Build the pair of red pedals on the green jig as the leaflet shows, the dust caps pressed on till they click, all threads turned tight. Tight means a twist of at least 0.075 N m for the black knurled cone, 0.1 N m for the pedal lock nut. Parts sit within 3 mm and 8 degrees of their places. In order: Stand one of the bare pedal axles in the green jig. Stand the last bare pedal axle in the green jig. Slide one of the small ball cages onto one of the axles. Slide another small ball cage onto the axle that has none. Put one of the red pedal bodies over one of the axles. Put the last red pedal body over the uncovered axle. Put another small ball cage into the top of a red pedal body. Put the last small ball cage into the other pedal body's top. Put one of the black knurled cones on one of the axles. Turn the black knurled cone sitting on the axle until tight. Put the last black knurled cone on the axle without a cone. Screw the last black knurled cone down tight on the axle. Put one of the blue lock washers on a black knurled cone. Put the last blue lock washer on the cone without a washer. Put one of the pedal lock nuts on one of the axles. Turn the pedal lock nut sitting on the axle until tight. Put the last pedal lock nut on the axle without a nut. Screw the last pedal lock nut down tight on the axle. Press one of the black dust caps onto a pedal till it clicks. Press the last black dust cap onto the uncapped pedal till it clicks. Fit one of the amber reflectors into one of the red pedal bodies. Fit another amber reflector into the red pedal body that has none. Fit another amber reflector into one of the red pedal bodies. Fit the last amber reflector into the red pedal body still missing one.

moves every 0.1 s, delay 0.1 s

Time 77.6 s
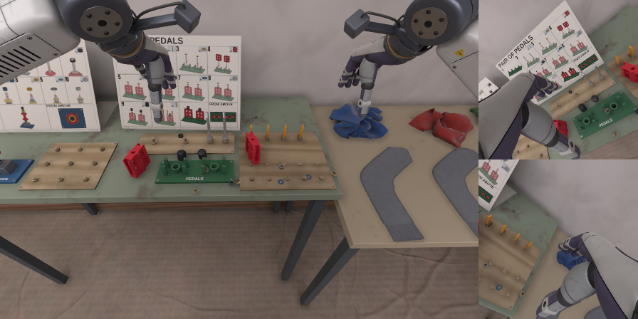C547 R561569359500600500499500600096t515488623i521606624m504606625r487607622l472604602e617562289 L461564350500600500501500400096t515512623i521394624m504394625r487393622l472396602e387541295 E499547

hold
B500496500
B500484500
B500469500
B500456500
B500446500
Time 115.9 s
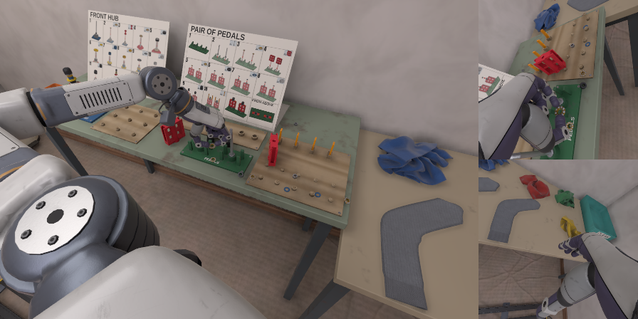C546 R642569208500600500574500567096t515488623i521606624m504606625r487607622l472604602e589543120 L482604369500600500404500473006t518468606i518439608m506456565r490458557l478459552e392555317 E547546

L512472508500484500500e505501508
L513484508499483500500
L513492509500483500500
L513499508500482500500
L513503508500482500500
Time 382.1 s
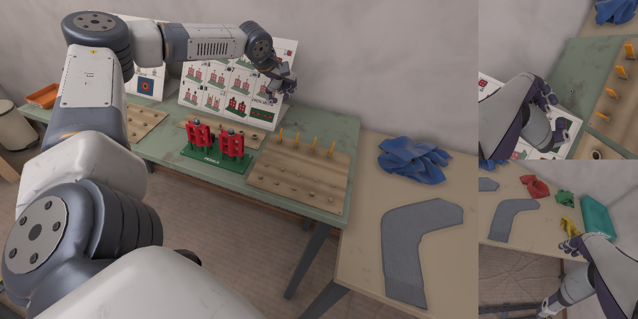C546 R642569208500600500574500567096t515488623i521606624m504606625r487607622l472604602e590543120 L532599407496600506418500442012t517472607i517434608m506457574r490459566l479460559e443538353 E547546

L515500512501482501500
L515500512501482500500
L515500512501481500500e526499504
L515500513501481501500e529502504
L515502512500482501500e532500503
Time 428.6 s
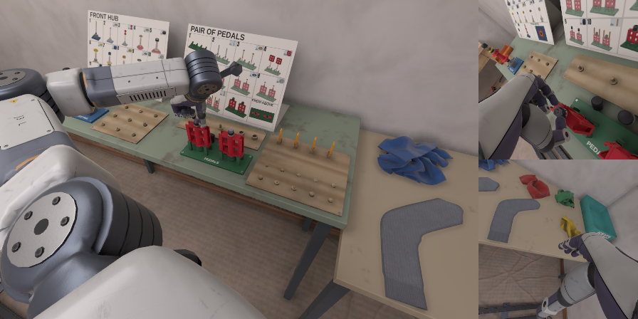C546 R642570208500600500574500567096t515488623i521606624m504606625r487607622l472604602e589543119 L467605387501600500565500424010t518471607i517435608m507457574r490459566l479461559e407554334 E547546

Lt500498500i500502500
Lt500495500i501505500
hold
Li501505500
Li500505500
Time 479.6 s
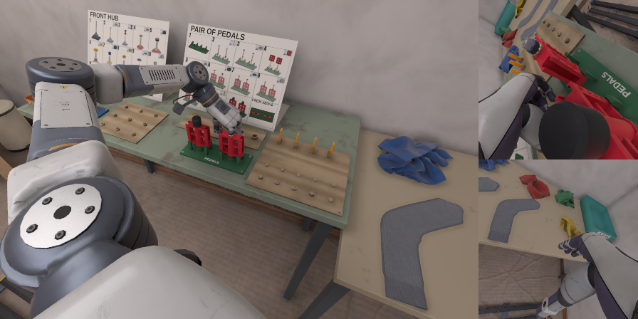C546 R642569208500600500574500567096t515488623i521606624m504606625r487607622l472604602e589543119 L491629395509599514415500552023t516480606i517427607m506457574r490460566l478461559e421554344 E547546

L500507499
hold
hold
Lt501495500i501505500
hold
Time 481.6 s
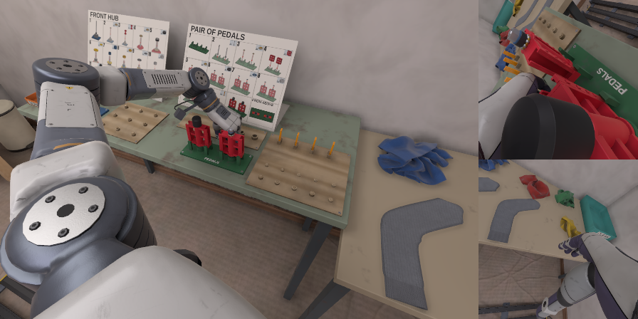C546 R642569208500600500574500567096t515488623i521606624m504606625r487607622l472604602e589543120 L491631395509599515415500552011t518472606i517435608m507456566r491460559l479460554e421555345 E547546

L500480497
L501466493497499501500
L502455490496497502500m500499498r499499499l500499499
L503448488495497502500
L503447486495497502500
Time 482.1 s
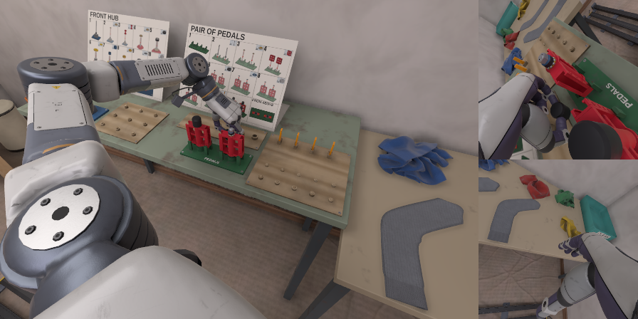C546 R642569208500600500574500567096t515488623i521606624m504606625r487607622l472604602e589543120 L492613391506599510413501550012t518472607i517435608m507456563r490458557l478459552e416553342 E547546

L504449482493496503500r500499499l500499499
L504455478491495504500
L505470474490495504500
L506486474490495503500
L504496484493497502500
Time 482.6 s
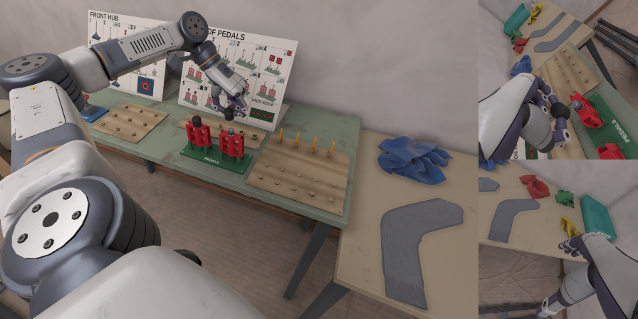C546 R642569208500600500574500567096t515488623i521606624m504606625r487607622l472604602e589543120 L493594380501600497410502543012t518472607i517435608m507455563r490457556l478458551e414551340 E547546

L501499494
hold
hold
L500510501499500501500
L499518501498500503500
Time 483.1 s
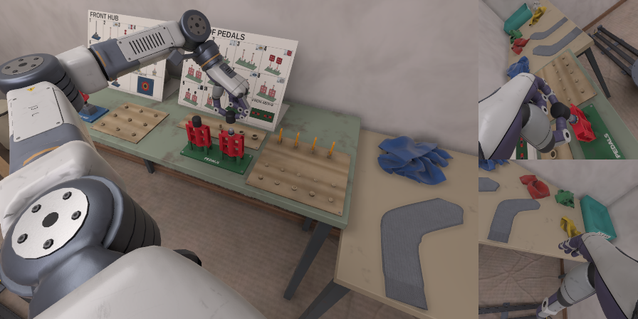C546 R642569208500600500574500567096t515488623i521606624m504606625r487607622l472604602e589543120 L494594377499600492409502541012t518472607i517435608m507455563r490457556l478458551e414551340 E547546

L499518501
L500514501
L500511500
L500509500
L500508500
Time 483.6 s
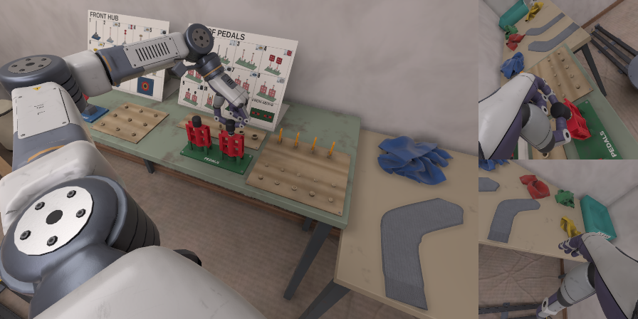C546 R642569208500600500574500567096t515488623i521606624m504606625r487607622l472604602e589543120 L494601377497599490409501541012t518472607i517435608m507455563r490457556l478458551e415552341 E547546

L500508500
L500508500500499501500
L500507500
L500504500500500500500
hold
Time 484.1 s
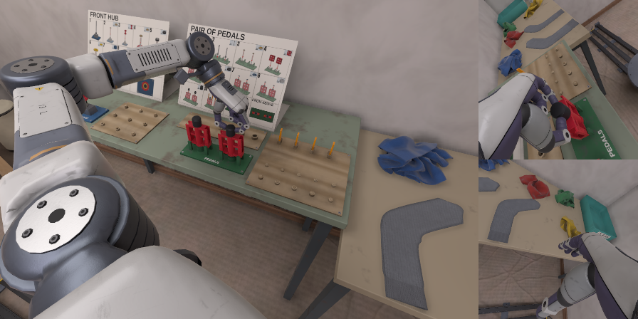C546 R642569208500600500574500567096t515488623i521606624m504606625r487607622l472604602e589543120 L494605377496599490409501540012t518472607i517435608m507455563r490457556l478458551e415552341 E547546

hold
Lt499492496i502510495m500500501r500500501l501501501
L500502500t501482491i504519489m500500502r500500502l501501502
L500503500t503472483i507528480
L500505500t504469481i507529478r499500500l501500500
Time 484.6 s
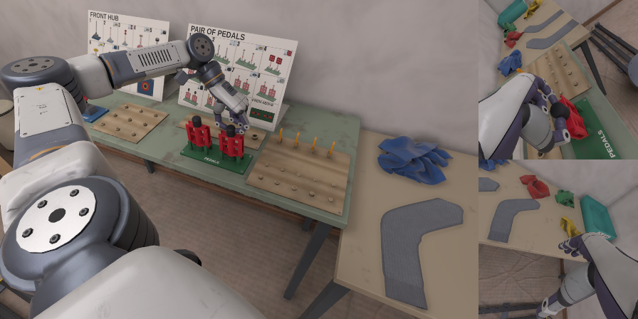C546 R642569208500600500574500567096t515488623i521606624m504606625r487607622l472604602e589543120 L494605377497599491409501540012t517472606i518435608m507455564r490457558l479459552e415552341 E547546

L500508501t504468480i508530477m500500499r500500499l500500499
L500510501
L499512501t504469481r500499499
L499513500t504470482
L499514500
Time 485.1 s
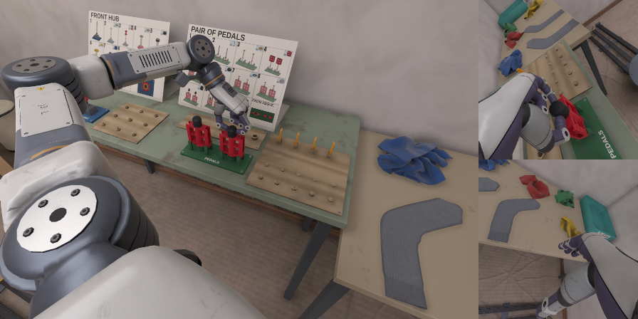C546 R642569208500600500574500567096t515488623i521606624m504606625r487607622l472604602e590543120 L494606378497600491408501540011t517470605i517433607m507455563r490457556l478459551e415553342 E547546

L499515501
hold
L499514501t504471484i507533480m500499499
hold
hold
L498510501
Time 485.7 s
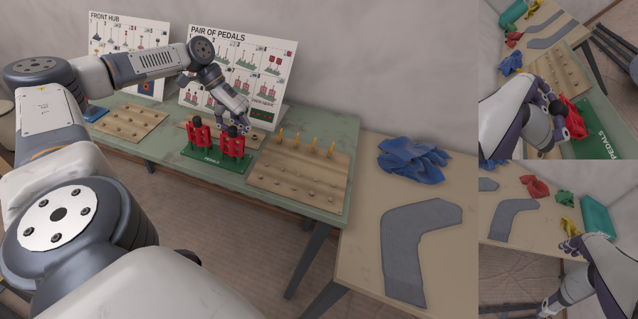C546 R642569208500600500574500567096t515488623i521606624m504606625r487607622l472604602e589543120 L494606378498600491408501540011t517469604i517432606m507455563r490457556l478459551e415553342 E547546

L498506501
L499503501
L499500500
L499498500
L500497500t504472482i507534478r500500499
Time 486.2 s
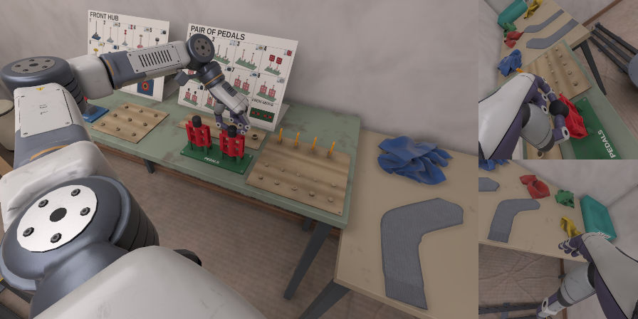C546 R642569208500600500574500567096t515488623i521606624m504606625r487607622l472604602e589543120 L493605377496599490409501540010t517468606i517431607m507454562r490457556l478459551e415552341 E547546

hold
hold
hold
L500501500
L500503500t503478487i505528484
Lt501492496i502511496
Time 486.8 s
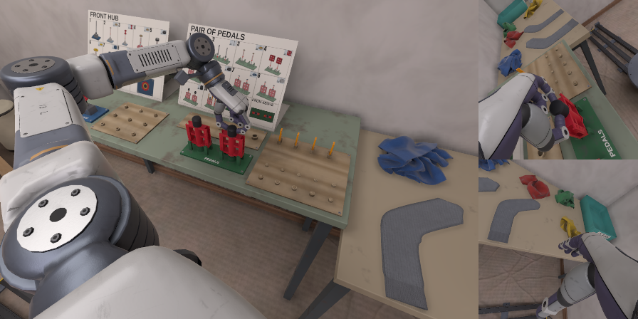C546 R642569208500600500574500567096t515488623i521606624m504606625r487607622l472604602e589543120 L494606377496599491409501540010t517468606i518431608m507454562r490457556l478459551e415552341 E547546

Lt500501500i500499500
Lt499503500i499496500
Lt499504501i499494500
Lt499504500
Lt500505500i500499500m500501502r500501501l500501501
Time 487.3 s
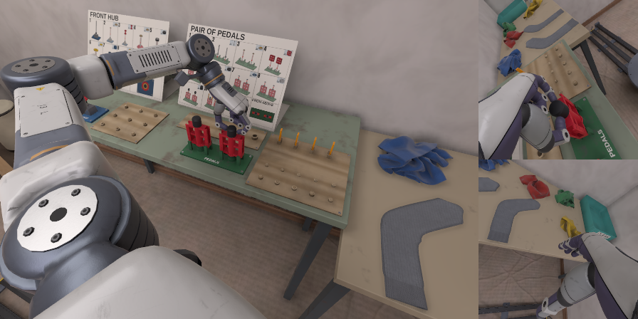C546 R642569208500600500574500567096t515488623i521606624m504606625r487607622l472604602e589543119 L494606377496599490409501540018t516473606i517427608m507455563r490457556l478459551e415552341 E547546

Lm500501504r500501504
Lt500503500i500501500m500502507l501502505
Lt500502500m500501507r500503504
Lt500502500m500500506r500501505
Lm500500504r500501505l500500502
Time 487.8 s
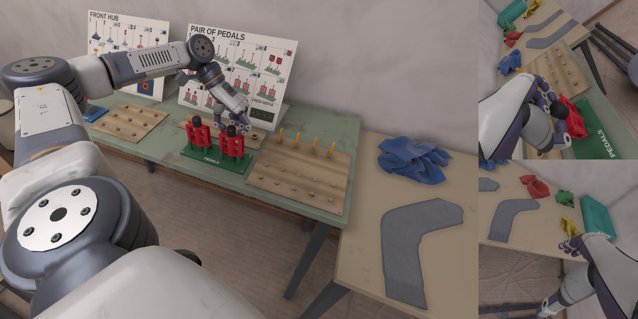C546 R642569208500600500574500567096t515488623i521606624m504606625r487607622l472604602e589543120 L494606377496599490409501540020t517477606i517428608m507456572r490460562l479461556e415552341 E547546

Lm500500503l500500502
L501498500r500500502
L502487501500498500500r500500502l500500502
L504477502500495500500t500495500i500505500
L508478504501490500500
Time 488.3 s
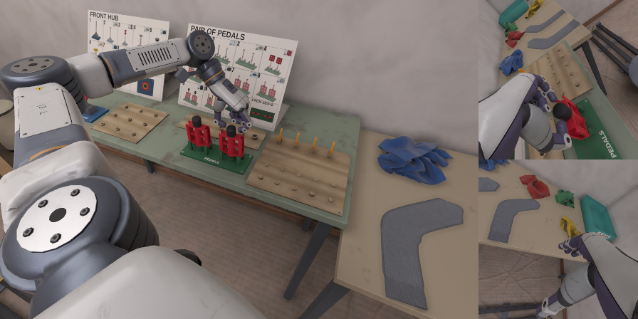C546 R642569208500600500574500567096t515488623i521606624m504606625r487607622l472604602e589543119 L494601377497599490407501537020t517477606i517429608m507457574r490460566l478461559e415552341 E547546

L513484506501484499500i500505500l501500501
L516490508501481499500t501494498i501507497m500500499r500500499l501500500
L516492509501481499500t500499500i500501500m500500501r500500499
L516495508501481499500t501494498i502508497m500500499r500500498l500500499
L516498508501481499500t500502501i499497501m500500501r500500501l500500501
